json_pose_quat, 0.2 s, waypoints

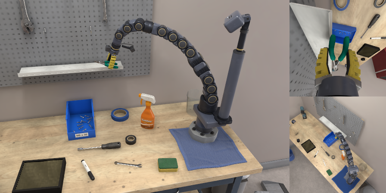R 504 -195 411, 29 -19 -94, 0 98 -20, 45. Camera 617 1021 972, -21 -82 -53, -97 23 3
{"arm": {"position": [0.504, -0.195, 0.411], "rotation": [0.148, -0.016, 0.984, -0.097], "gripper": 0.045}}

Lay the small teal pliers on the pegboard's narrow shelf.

{"arm": {"position": [0.517, -0.260, 0.412], "rotation": [0.150, -0.016, 0.984, -0.099], "gripper": 0.036}}
